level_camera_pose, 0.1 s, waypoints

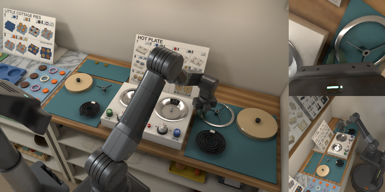R 294 999 853, 0 100 0, 98 0 17, 12. Base. Camera 1019, -1 71 71, 100 1 0
R573750463500600500598500517012 B500500500

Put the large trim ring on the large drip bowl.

R573750463500600500599500517002 B501499500
